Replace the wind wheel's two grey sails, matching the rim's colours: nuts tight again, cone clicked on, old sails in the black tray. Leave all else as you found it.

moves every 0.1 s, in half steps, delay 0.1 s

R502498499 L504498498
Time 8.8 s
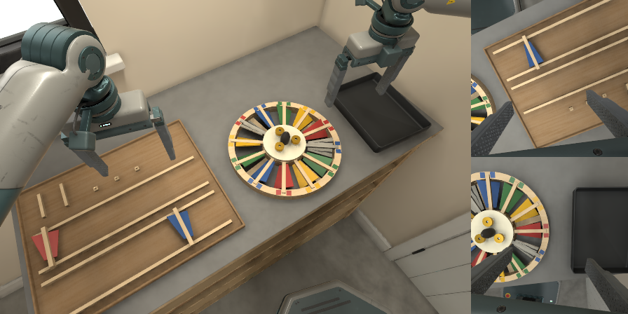C558 R569627371500600500597500526128e652569353 L445620323500600500403500474128e426566240

B500504500
B500515501
L499498498 B500529502
B500542503
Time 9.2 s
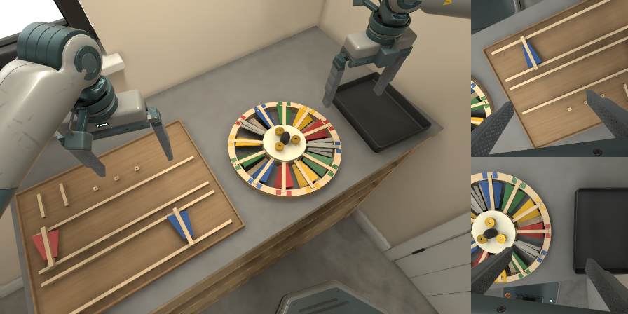C558 R566627371500600500596500526128e649569353 L443620322499600500404499474128e424566240

B500552504
B499557504
B499558504
R506498498 B499554503
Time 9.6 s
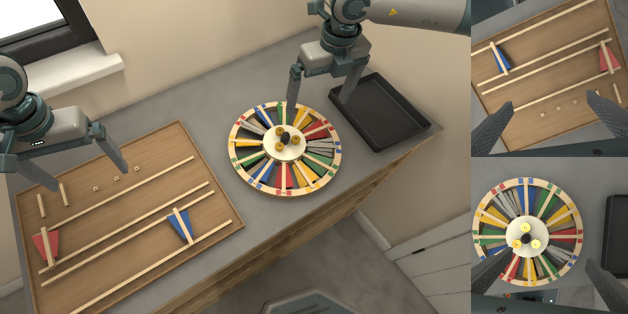C558 R541627364500600500596500527128e628569348 L418621314500600500404500473128e404566232

L508494499 B500546503
B500534503
B500521502
hold
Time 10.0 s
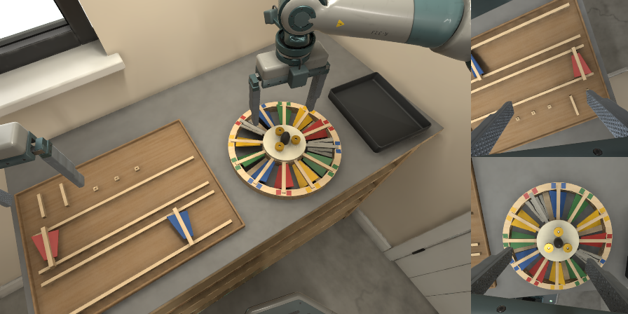C558 R522627358501600500596499528128e606569342 L399621307501600500404501472128e382565225

hold
hold
hold
hold
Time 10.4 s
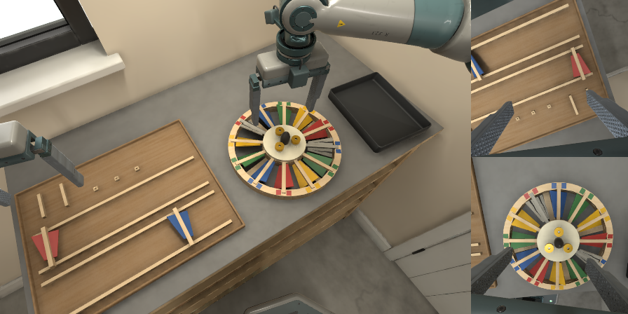C558 R524627359500600500596500528128e606569342 L401620308500600500404500472128e383565225

hold
hold
hold
hold
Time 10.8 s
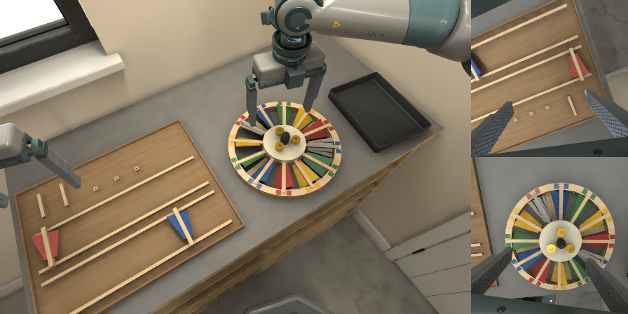C558 R522627358500600500596500528128e605569342 L399621307500600500404500472128e382566224

hold
hold
hold
R507512501500482500460 L530506509501490493460
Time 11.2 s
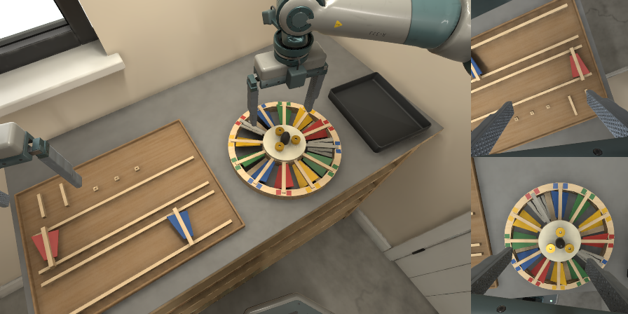C558 R522627358500600500596500528128e606569342 L400620307500600500404500472128e382566224

R514526503500460500460 L562514523503478486460
R523546508500432500460 L601526541504462474460
R528560510500414500460 L626534555504452468460e511512550
R529564511501408502470 L641540559501446462460e511516552
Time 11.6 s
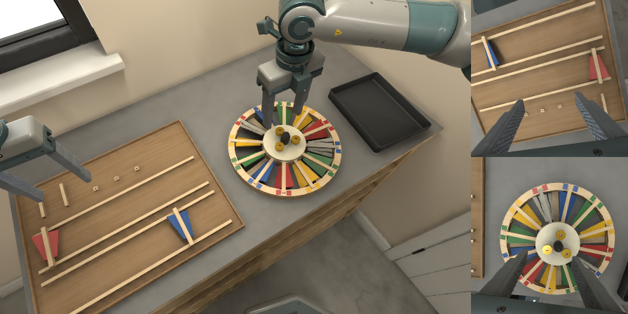C558 R524633359500600500585500553062e607572343 L411624312510599502410510458073e383566228

R525558509501414502500 L649540562498444460460e515518559
R520544507500432500500 L651540561495444459460e516520556
R516532502500450500500 L651540561494444457481e517526560
R509518501500472500500 L651540561490446456500e520530561
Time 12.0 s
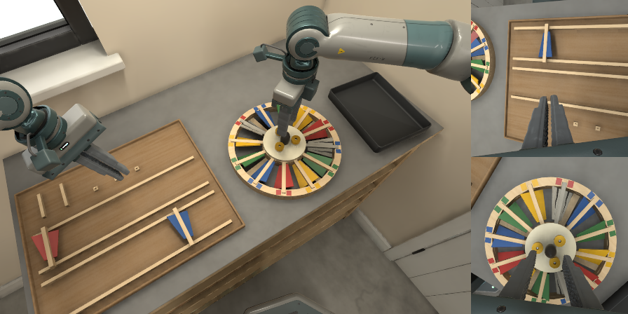C558 R528643361500600500550500587046e611580343 L436631323531595508434527430000e385569237

L649538562486448454500e521538565
L650538564484450453500e526542570
L650538564482450453500
L649538562479452452500
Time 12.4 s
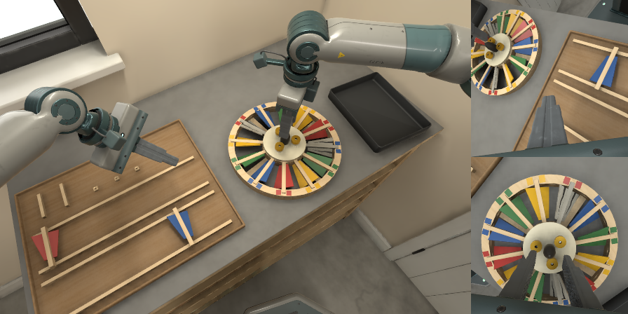C558 R529644361500600500542500591046e612581343 L462639335552584513467534412000e389574248

L649536562475454452500
L647534563472456451500e543566575
L647534563470458452500e550568576
L639532560471462454500e552570571
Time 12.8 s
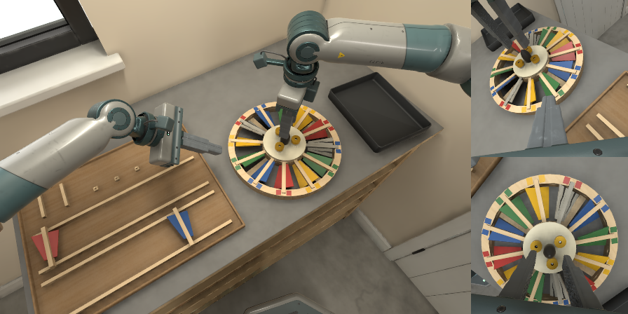C558 R529644361500600500542500591046e612581343 L491646348572567518506521402000e397586264

L625530553473468457500e554578564
L599524542478476464500e548572551
L572516530484484474500
L542510517491490484500
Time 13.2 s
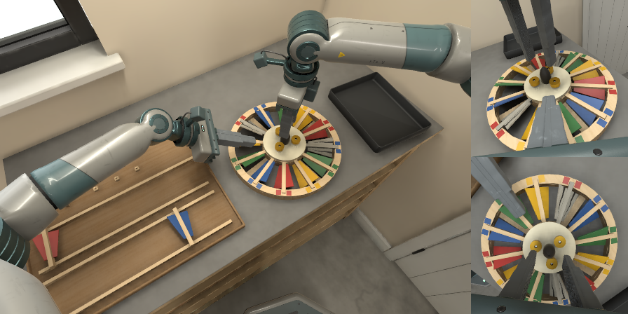C558 R529644362500600500542500591046e612581343 L509651356583552521524502403000e405598273

hold
hold
hold
hold
hold
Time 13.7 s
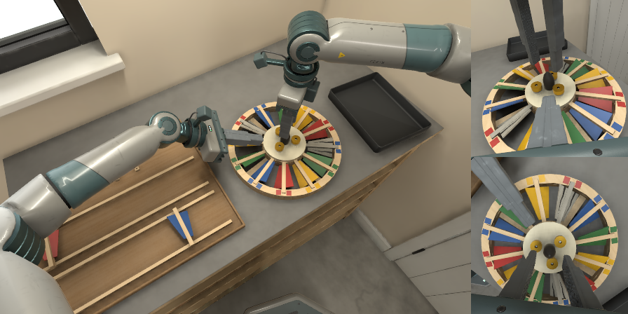C558 R529644361500600500542500591046e612581343 L512651357584550522526500403000e406600274

hold
R503496497 L500496496
hold
hold
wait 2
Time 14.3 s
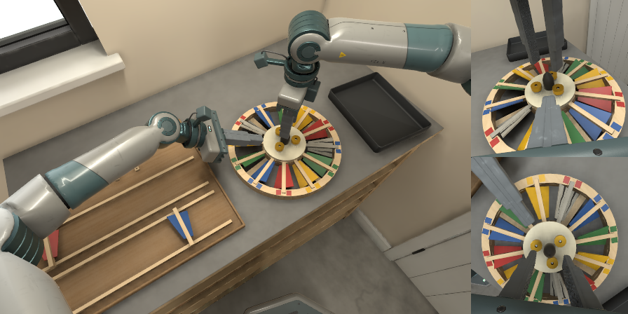C558 R529644361500600500542500591046e613581343 L512651357584550522526500403000e406599274

R499516498500500500496 L516508502
R499534498 L528518505
R500544500 L535526506
R502540499 L532526508
R501536497 L521524504
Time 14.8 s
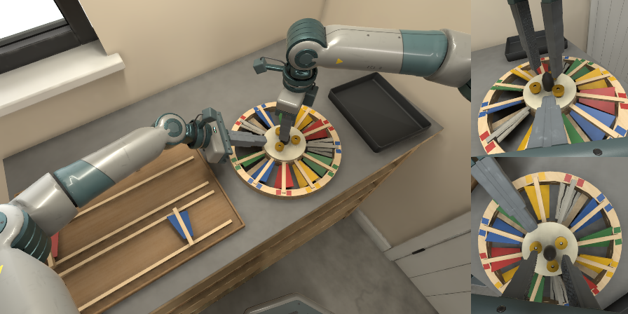C558 R529649361500600500542500591042e612584343 L515654358584550522526500403000e408601276

R501530497 L511520500
R501520497 L504514498
hold
L501504497
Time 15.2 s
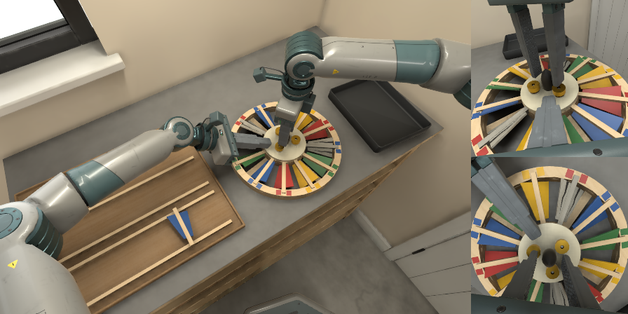C558 R529655361500600500542500591042e612587343 L518658358584550522526500403000e410604278

hold
hold
R500498500500500500460
R500498500502500499460
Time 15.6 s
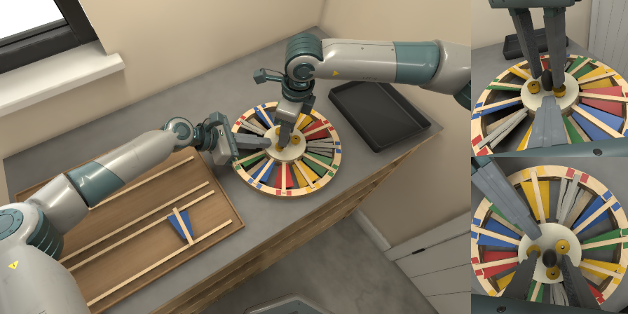C558 R529655361500600500542500591028e613587343 L518658358584549523526500403000e410604278

R500494500502500499473
R500492500 L501506497
R500488500 L501508497
R500484500 L501510497
R500482500 L500512496
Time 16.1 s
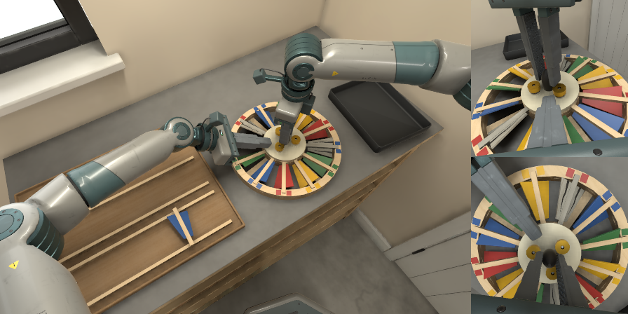C558 R529655361500600500542500591024e612587343 L518658359584549523526500403000e410604278

R500478500
R501490497 L500514496
R500490500 L499516498
R500490500 L499518498
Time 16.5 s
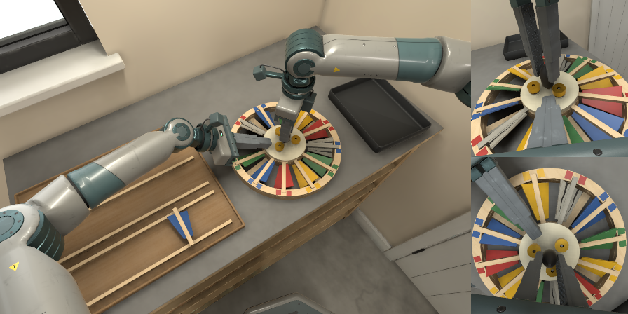C558 R529652361500600501542499591024e612585343 L518658359584549523526501403000e410605278

R500490500 L500520496
R501492497
R502496499
hold
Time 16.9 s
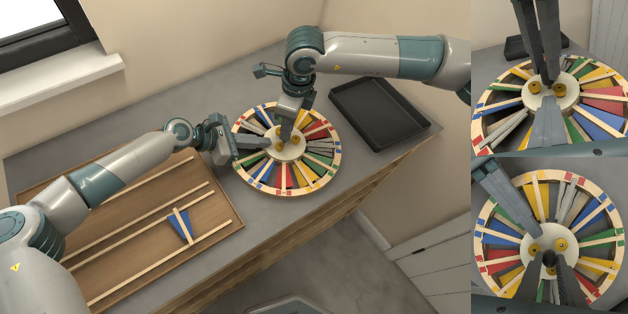C558 R529651361500600501542499591024e612585343 L518658359585548523526501403000e410606278

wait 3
R500500500
hold
hold
R500490500 L499504494
R503478503498502501500 L499488494
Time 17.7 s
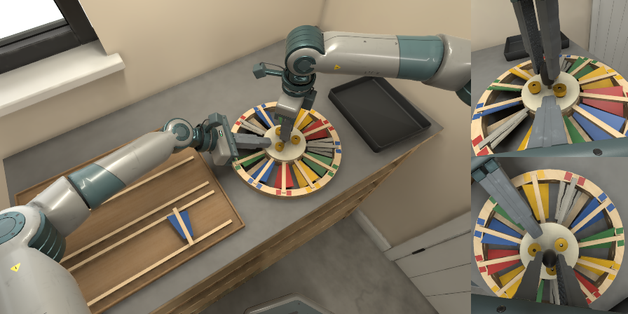C558 R529651361500600501542499591024e612585343 L518658359585548523526501403000e410606277

R508464514498516501500 L493472494497500508500
R519460529500536500500 L482460493497500514500
R533468556500572500500 L448464485494502527500e491406504
R547482584501604502500 L419480478491504539500
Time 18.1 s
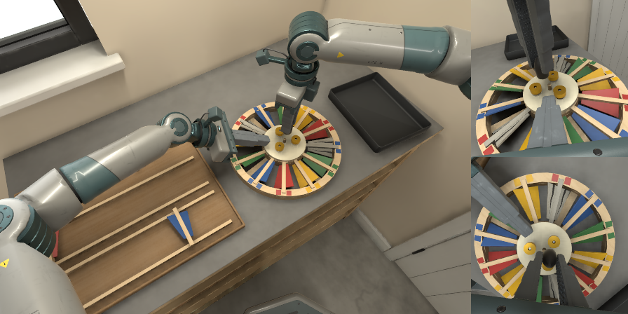C558 R531646365500600500554500584024e613582343 L516654358582553522526500403000e409600278

R558492604501624502500 L402494479489504544500
R561498611502632499500e504492498 L406504480489504544500
R561500611502634499500 L427506483492504536500
R561498611502634499500 L446504486494502527500
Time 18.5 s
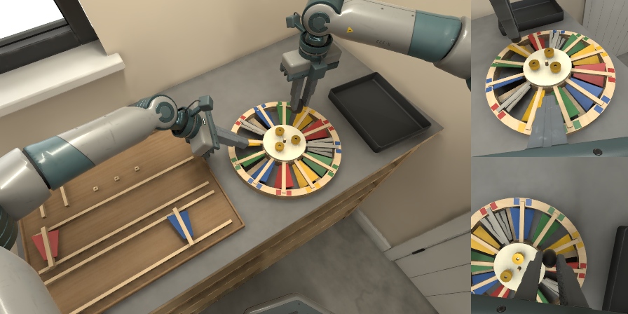C558 R542644386500600499599500515024e615581343 L498653354565575516523500403000e407579276

R560498609502634499500 L470500491496502515500
R558498610502634499500
R558502610502634499500
R558510608502630499500 L501500497
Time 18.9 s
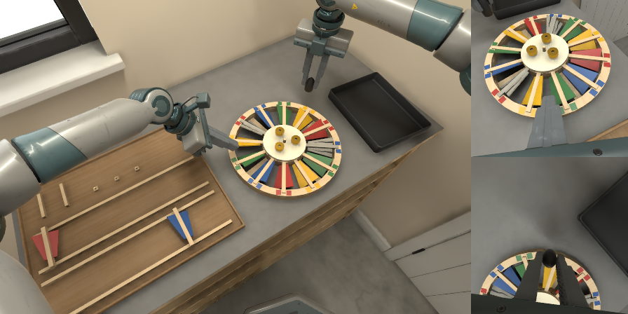C558 R551644403499600499584500446024e612581343 L495653353560579514523500403000e408576276

R548534586502608499500
R535560561504578498500
R521580533504542498500
R508582514504518498500
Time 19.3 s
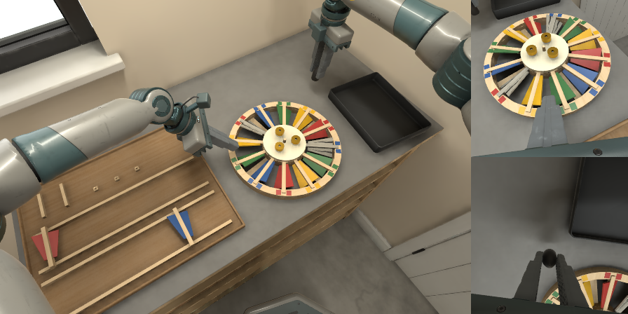C558 R559653419499600500535500406024e601585344 L495653353560579514523500403000e408576276

R500576500
R498560496
R500536496
hold
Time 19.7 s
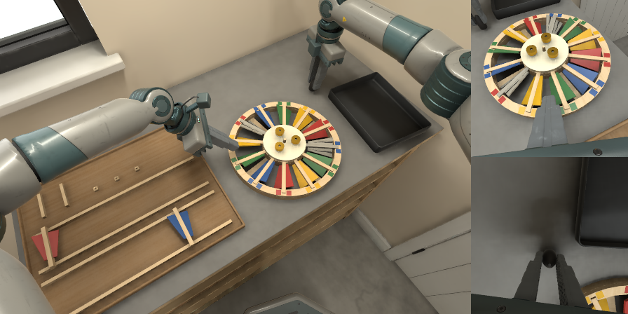C558 R559664419500600500533500406024e600591344 L495653353560579514523500403000e408576276

R502502495
hold
hold
R502500495498500501512
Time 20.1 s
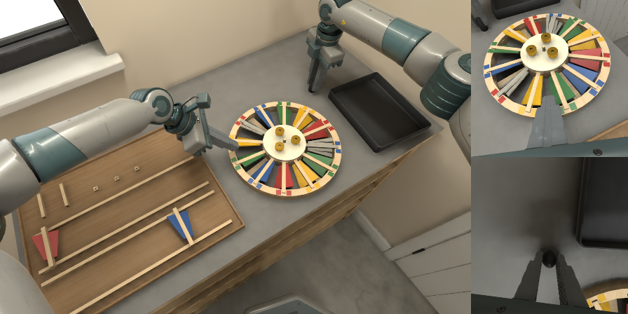C558 R559665419500600501533501406024e601592344 L495653353560579514523500403000e408576276

hold
R500500496 L500500500
Le504500505
R501494497 L501502497
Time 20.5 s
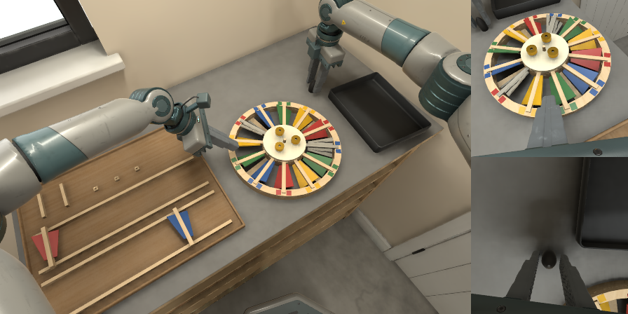C558 R559665419499600500533500406036e600592344 L494654354560579514523500403000e408576276

R501476497 L501512497
R500456496 L502528495
R496434491502506499500 L500534496
R492430482500518500500 L500532496
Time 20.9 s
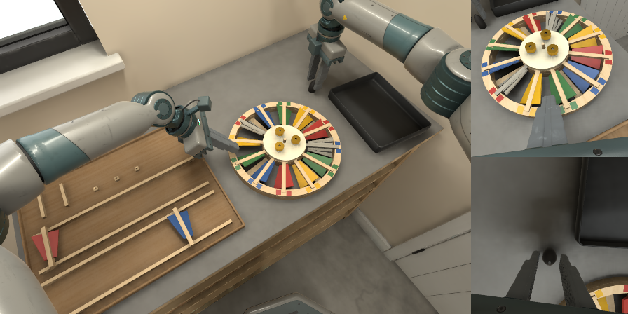C558 R559659419500600500532500405036e601589344 L495658353560579514523500403000e408578277

R482442464500544500500 L501524497
R468466446500566500500 L501520497
R461482434500584500500 L500514500
R456492428498592501500
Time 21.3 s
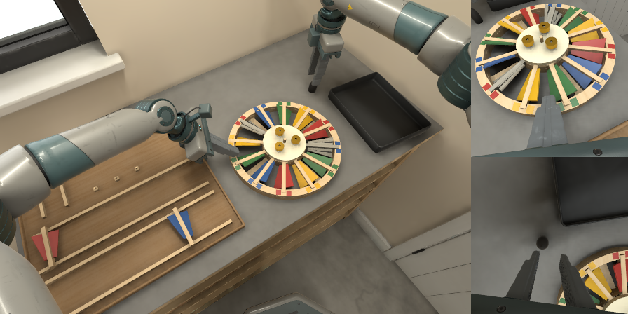C558 R555652413500600501505501400036e605585344 L495661353560579514522500403000e408580277

R455496426498598501497
R452500425498600501500
R450500424498602501500
R451500423498604501500
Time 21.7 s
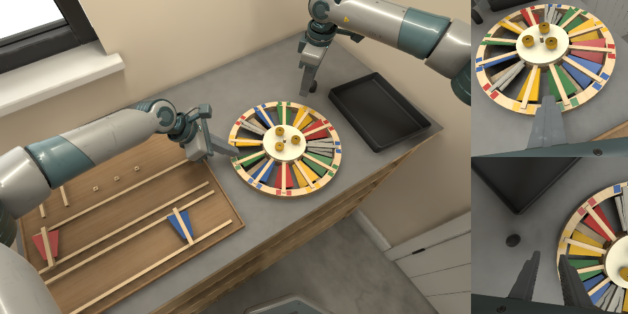C558 R546651399500600501442501418033e611584343 L495661353560579514522500403000e408581277

R449498422498604501500
R451498421498604501500
R449498422498606501500e487492501
R449500422500608500500
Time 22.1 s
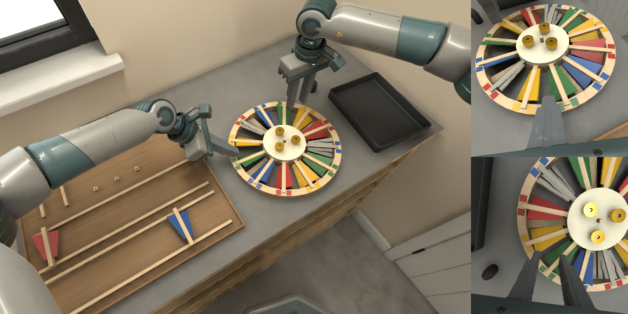C558 R537651385500600500405500469033e611583343 L495661353560579514522500403000e408581277

R450500424500606500500
R452498425500600500500
R460498437499584503500
R470498452498566501500
